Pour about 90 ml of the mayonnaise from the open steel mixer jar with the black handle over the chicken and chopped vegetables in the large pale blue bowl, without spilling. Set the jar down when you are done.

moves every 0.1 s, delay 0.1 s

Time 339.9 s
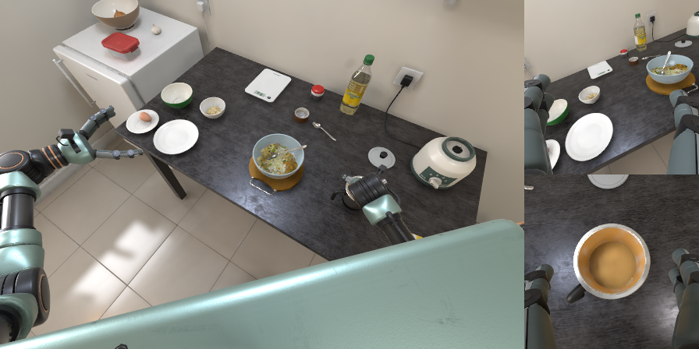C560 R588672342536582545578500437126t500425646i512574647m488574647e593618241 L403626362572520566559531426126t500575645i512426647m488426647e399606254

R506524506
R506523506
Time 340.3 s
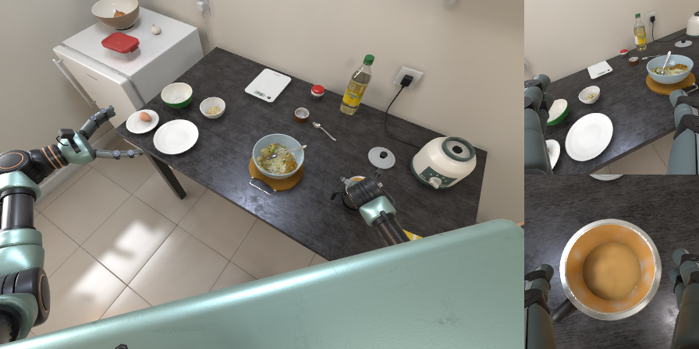C560 R590682344536582544578500437126t500425646i512574647m488574647e591619243 L403626362572520566559531426126t500575645i512426647m488426647e399606254

R503513502
R502507501
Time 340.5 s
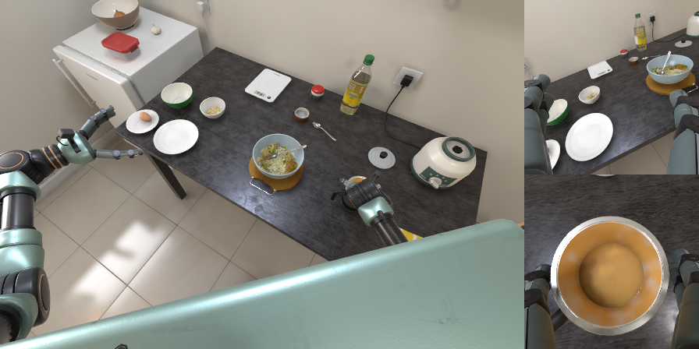C560 R591686345536582545578500437126t500425646i512574647m488574647e590620244 L403626362572520566559531426126t500575645i512426647m488426647e399606254

hold
hold
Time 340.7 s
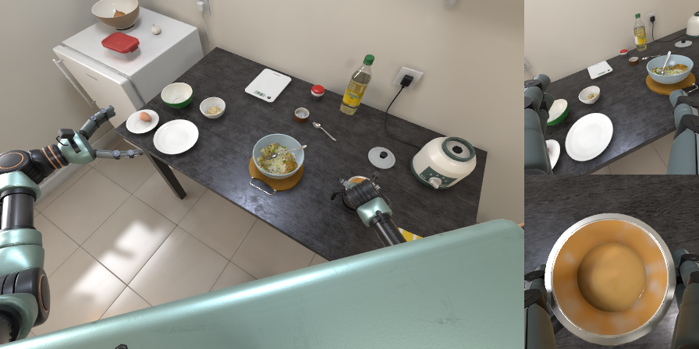C560 R591688346536582545578500437126t500424645i512574647m488574647e589620245 L403626362573520566559531426126t500575645i512426647m488426647e399606254

Ri500495500m500495500
hold
Ri500496500m500496500
Ri500496500m500496500
R501500499i500496500m500496500
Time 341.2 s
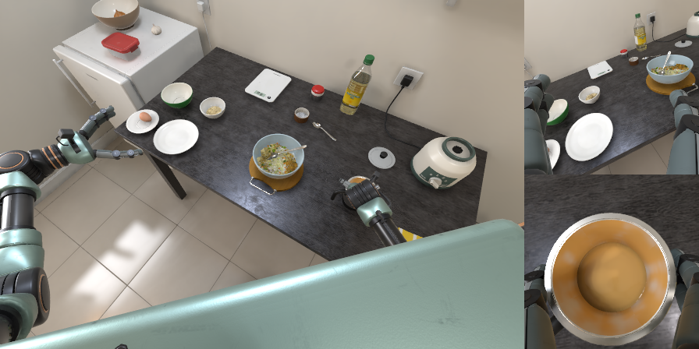C560 R591688346536582545578500437125t500424645i512567647m488567647e589620245 L403626362573520566559531426126t500575645i512426647m488426647e399606254

Ri500496500m500496500
Ri500496499m500496499
Ri500496500m500496500
Ri500496500m500496500
Ri500495500m500495500
hold
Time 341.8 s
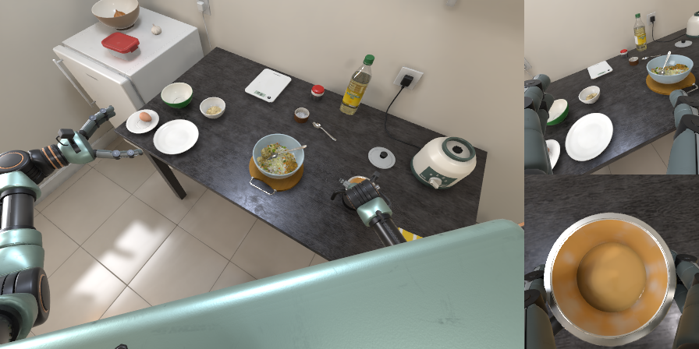C560 R591688346536582545578500437118t500424645i512559647m488559647e589620245 L403626362573520566559531426126t500575645i512426647m488426647e399606254

Ri500496500m500496500
Ri500495500m500495500
Ri500495500m500495500
Ri500501500m500495500
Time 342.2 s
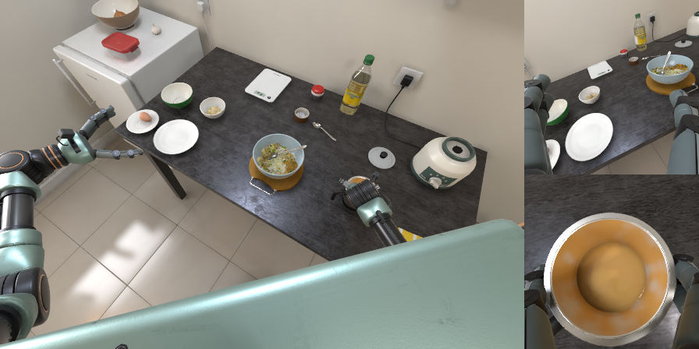C560 R591688346536582545578500437114t500424645i512555647m488554647e589620245 L403626362573520566559531426126t500575645i512426647m488426647e399606254

Ri500502500m500499500
Rt500510504i500493501m500495501
Rt500521506i500484501m500487501
Rt500530507i500478500m500479500
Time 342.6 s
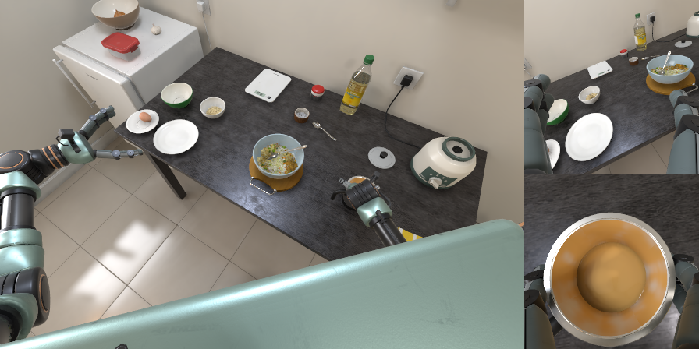C560 R591688346536582545578500437112t500425645i512555647m488553647e589620245 L403626362573520566559531426126t500575645i512426647m488426647e399606254

Rt500526505m500478499
R500497499t500522504i500480500m500477499
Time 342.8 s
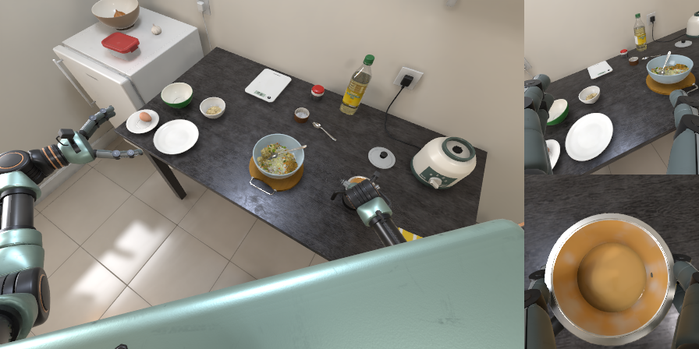C560 R592688346536582545578500437104t500432647i512552647m488553647e589620245 L403626362573520566559531426126t500575645i512426647m488426647e399606254

R499490499t500519504i500479500m500476499
R495480501t500517504i500478500
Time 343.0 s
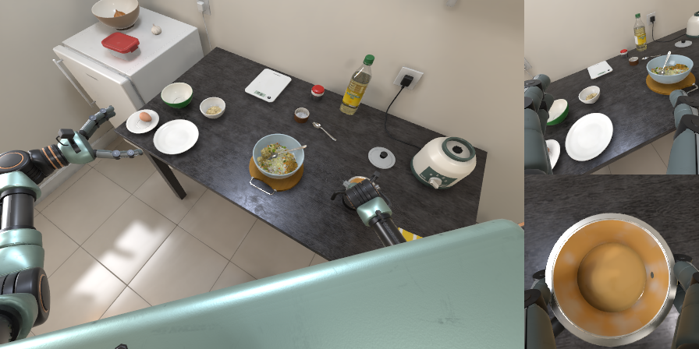C560 R591688345536582544578499437100t500435648i512553646m488553647e589620245 L403626362573520566559531426126t500575645i512426647m488426647e399606254

R488469504501499500500
R480464506500498500500
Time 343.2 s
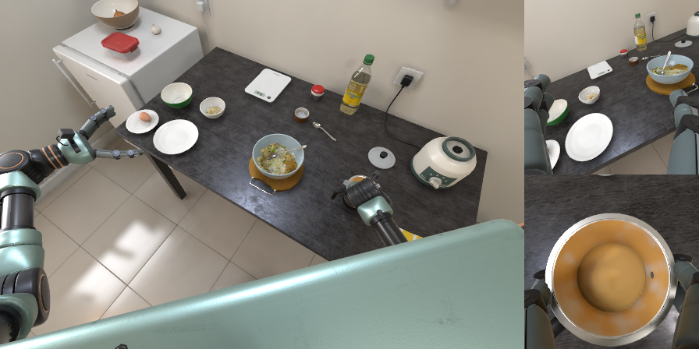C560 R590684345536582544578500437101t500435648i512553646m488553647e589620244 L403626362573520566559531426126t500575645i512426647m488426647e398606254

R471463508500497500500
R465466510500497500500
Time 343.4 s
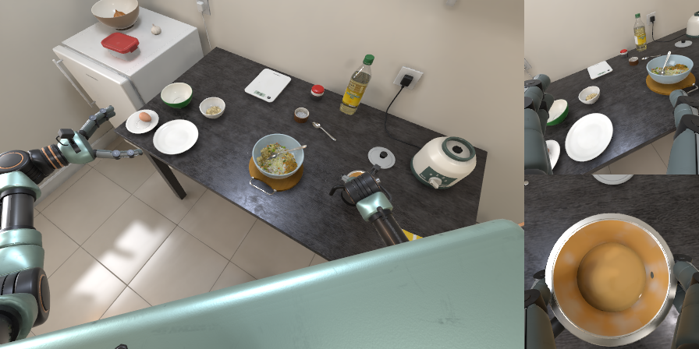C560 R587678347536582545579500438101t500434648i512552646m488553647e588620245 L403626362572520566559531426126t500575645i512426647m488426647e398606254

R462471511500496501500
R459473513500495502500
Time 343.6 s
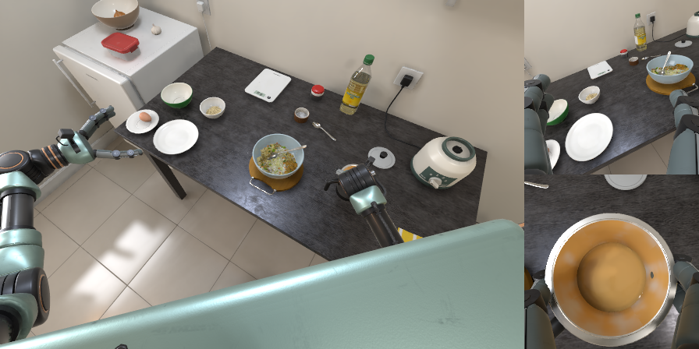C560 R580671349535582545580499440101t500434648i512552646m488553647e582623246 L403626362572520566559531426126t500575645i512426647m488426647e399606254

R458476513500495503500
R459480513500496505500
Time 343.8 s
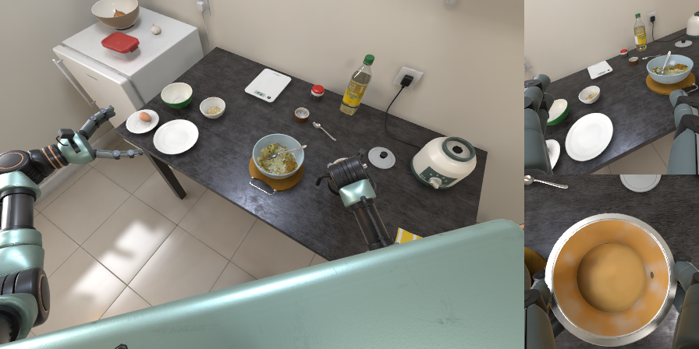C560 R571665352532582547582500443101t500434648i512552646m488552647e574625248 L403626362572520566559531426126t500575645i512426647m488426647e399606254

R458483513499496508500
R457485514498495511500
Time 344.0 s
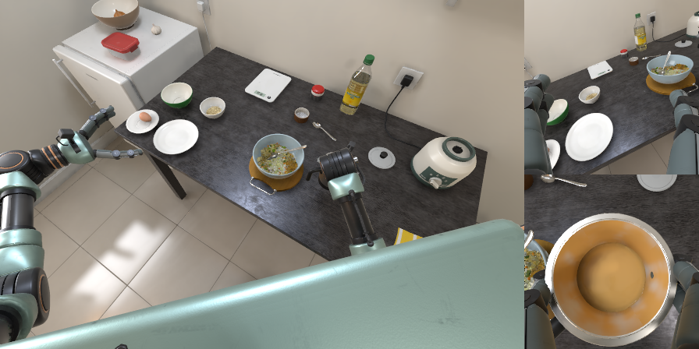C560 R562661355528583547584503445101t500434648i512552646m488553647e565626251 L403626362572520566559531426126t500575645i512426647m488426647e399606254

R456487515497495513500
R457489515497496513500
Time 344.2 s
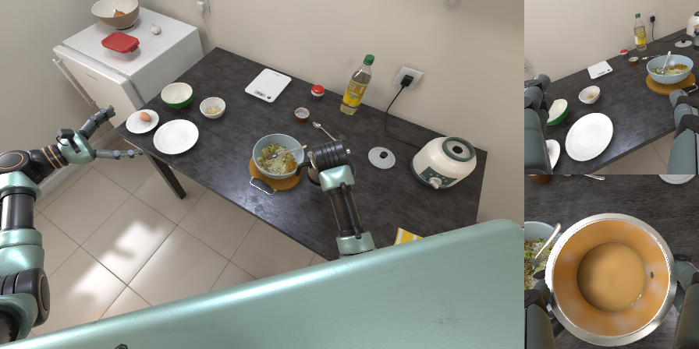C560 R553659358520586547585508448101t500434648i512552646m488553647e559626255 L403626362572520566559531426126t500575645i512426647m488426647e399606254

R457490515496496514500
R456492516495496516500t500517504
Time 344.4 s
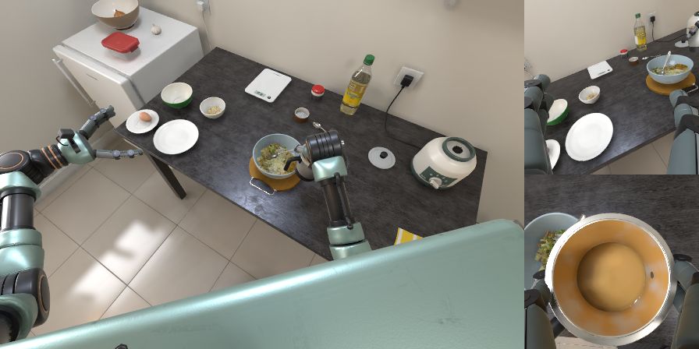C560 R543657361511588545586514450101t500434648i512552646m488553647e553626259 L403626362572520566559531426126t500575645i512426647m488426647e399606254

R458494515495496517500
R460496515495497518500
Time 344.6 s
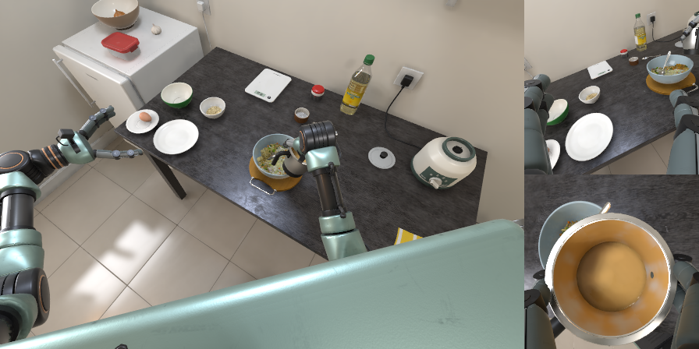C560 R534656365500591542585522452101t500434648i512552646m488553647e550625265 L403626362572520566559531426126t500575645i512426647m488426647e399606254

R463498514494498518500
R467499513494498518500
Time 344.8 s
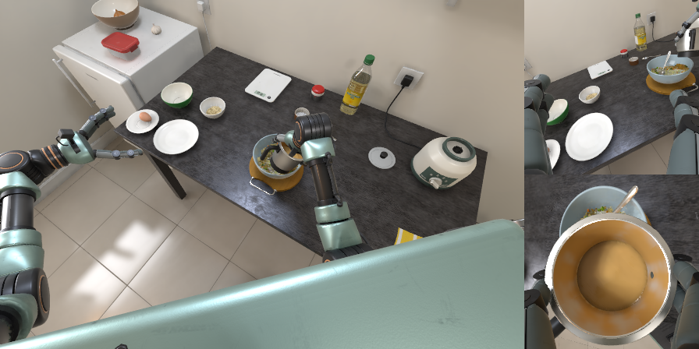C560 R525655368488591539583531453101t500434648i512552646m488552647e549623270 L403626362572520566559531426126t500575645i512426647m488426647e399606253

R473500510495498517500
R479501508495499515500
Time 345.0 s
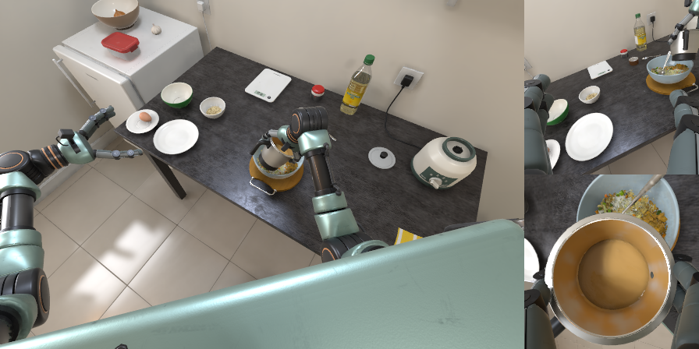C560 R517655371476591534579539453101t500434648i512552646m488553647e548622276 L403626362572520566559531426126t500575645i512426647m488426647e399606253

R483501507496500514500
R487501505496500511500
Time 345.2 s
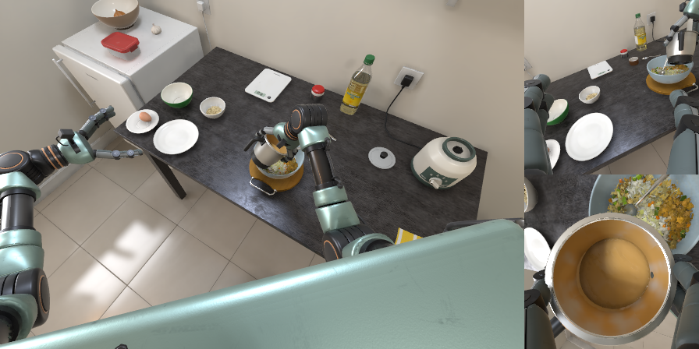C560 R511656373466589531575545452101t500434648i512552646m488553647e549621279 L403626362572520566559531426126t500575645i512426647m488426647e399606253

R490500503497500509500
R493499502498500507500t500516504i500477501m500476499
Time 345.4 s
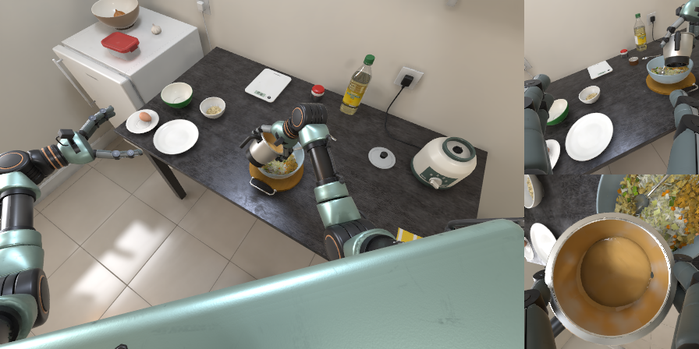C560 R508657374459587528571550450101t500434648i512552646m488553647e550620281 L403626362572520566559531426126t500575645i512426647m488426647e399606253

hold
R501498499
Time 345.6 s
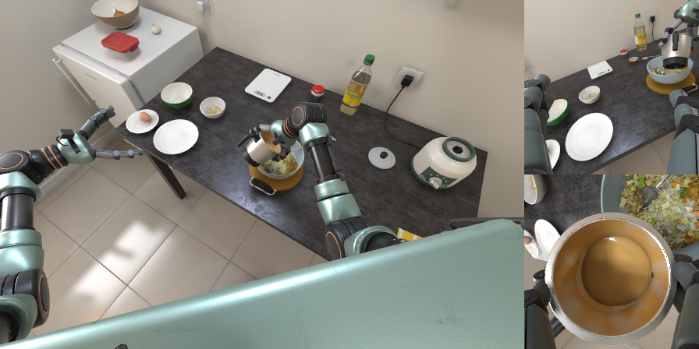C560 R506657375455585527569552450101t500434648i512552646m488553647e551620283 L403626362573520566559531426126t500575645i512426647m488426647e399606253

hold
R501498498500500501500t500527502i500475499m500475498
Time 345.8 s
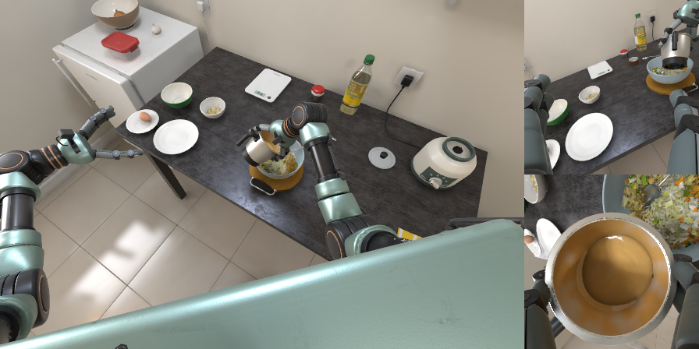C560 R506657375454585526568553450102t500434648i512552646m488552647e551620283 L403626362573520566559531426126t500575645i512426647m488426647e399606253

hold
hold
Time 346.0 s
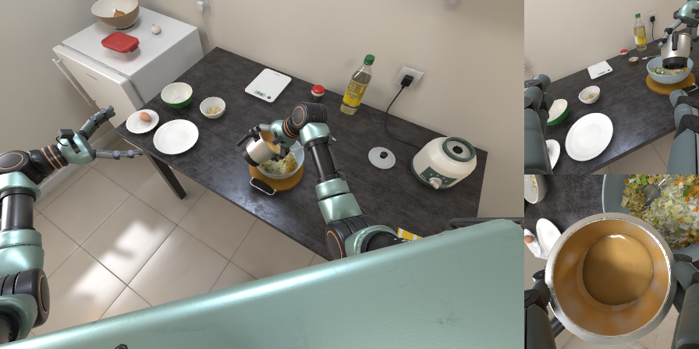C560 R506657375454585527568553450100t500435648i512552646m488552647e551620283 L403626362573520566559531426126t500575645i512426647m488426647e399606253

Rt500523501i500474499m500473498
hold
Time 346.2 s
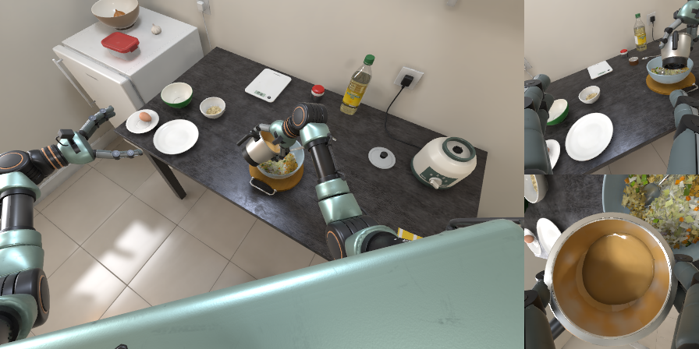C560 R506657375454585526568553450095t500440647i512552646m488553647e551620283 L403626362573520566559531426126t500575645i512426647m488426647e399606253

R502497498t500522501i500473499m500472497
hold
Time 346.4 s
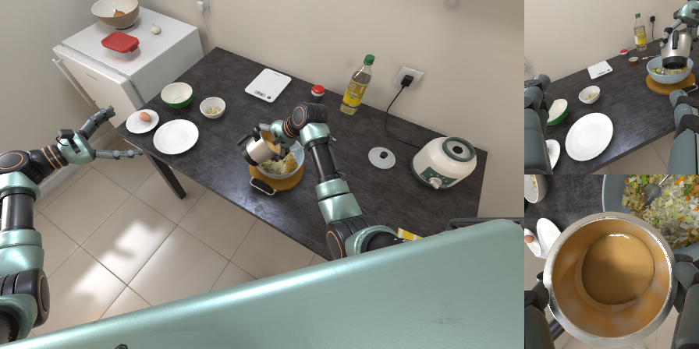C560 R506657375454585526568553450093t500442647i512552646m488552647e551620283 L403626362573520566559531426126t500575645i512426647m488426647e399606253

Rt500522501i500472499m500472497
hold
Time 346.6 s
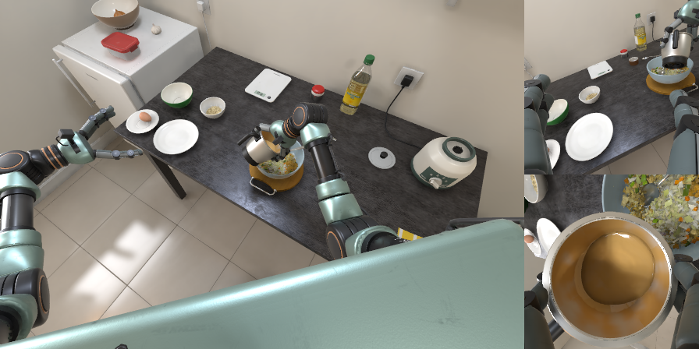C560 R506657375454585527568553450092t500443646i512552645m488552647e551620283 L403626362573520566559531426126t500575645i512426647m488426647e399606253

hold
hold
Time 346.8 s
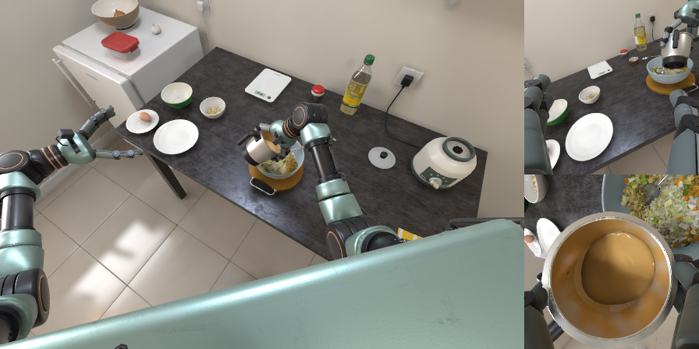C560 R506657375454585526568553450091t500443646i512552645m488551647e551620283 L403626362573520566559531426126t500575645i512426647m488426647e399606253

hold
hold
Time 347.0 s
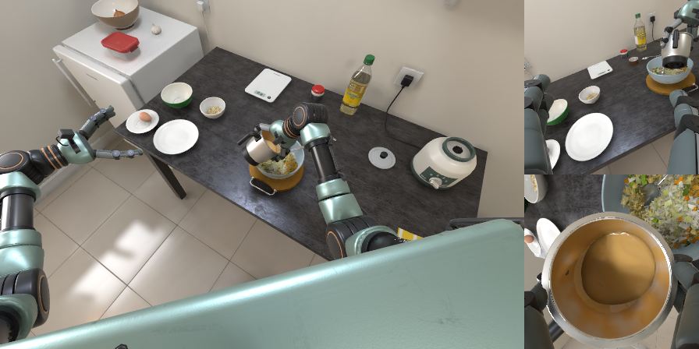C560 R506657375454585526568553450091t500443646i512552645m488551647e551620283 L403626362573520566559531426126t500575645i512426647m488426647e399606253

hold
hold
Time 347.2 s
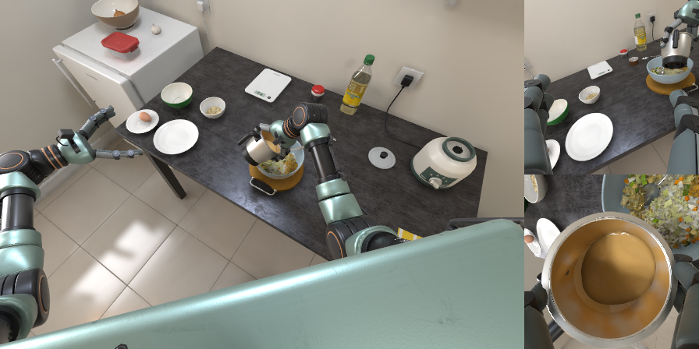C560 R506657375454585526568553450091t500443646i512552645m488551647e551620283 L403626362573520566559531426126t500575645i512426647m488426647e399606253

hold
R502499499499500504500
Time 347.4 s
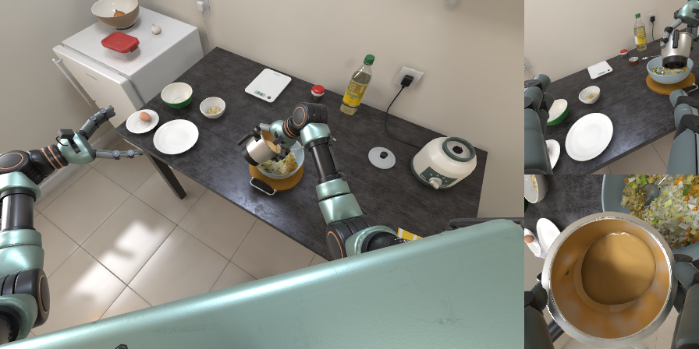C560 R506657375454585526568553450091t500443646i512552645m488551647e551620283 L403626362573520566559531426126t500575645i512426647m488426647e399606253

R503500499497500507500
R504500500497500509500
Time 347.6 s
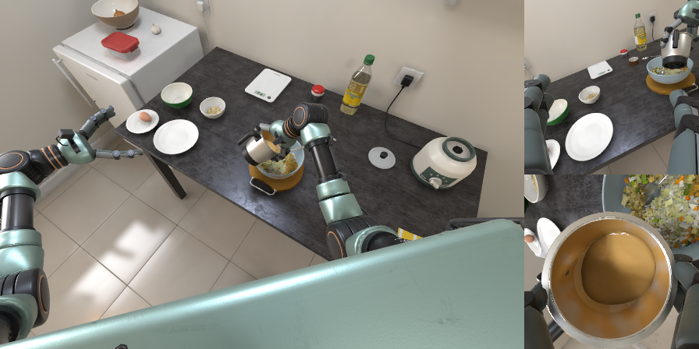C560 R506657375452584526567554449091t500443646i512552645m488551647e552620283 L403626362573520566559531426126t500575645i512426647m488426647e399606253

R504499500497500509500
R504499499497499509500
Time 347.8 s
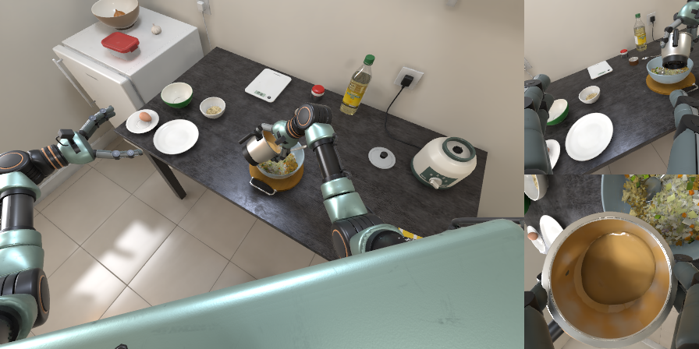C560 R506658375447582524564557448091t500443646i512552645m488551647e555620284 L403626362573520566559531426126t500575645i512426647m488426647e399606253

R504499500497500508500t500522501i500471499m500471497
R504498500497500509500
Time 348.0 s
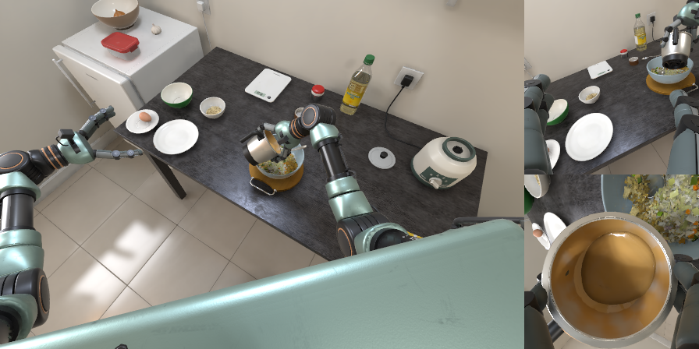C560 R507658375442579522561559447091t500443646i512552645m488551647e558620284 L403626362573520566559531426126t500575645i512426647m488426647e399606253

R504496500497500508500
R504495499498500507500
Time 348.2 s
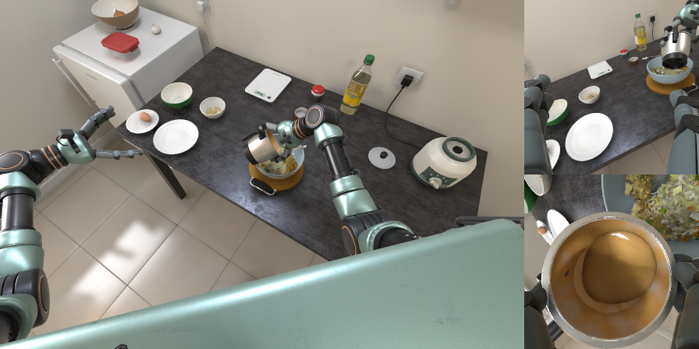C560 R507658376438576520557561445091t500443646i512551645m488551647e560619285 L403626362573520566559531426126t500575645i512426647m488426647e399606253

R504495499498500506500
R503496499498500505500
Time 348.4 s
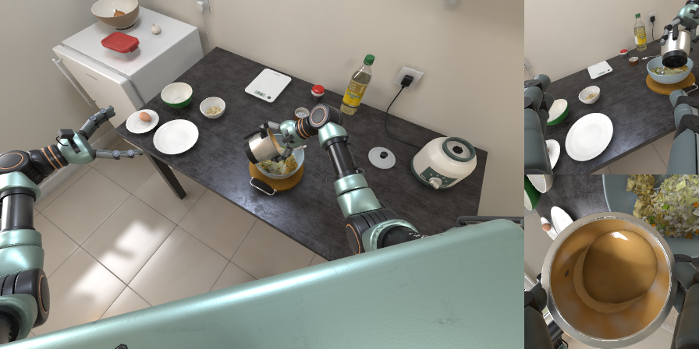C560 R508657376434573519554563444091t500443646i512551645m488551647e562619286 L403626362573520566559531426126t500575645i512426647m488426647e399606253

R502496500499500504500
R502496500499500504500
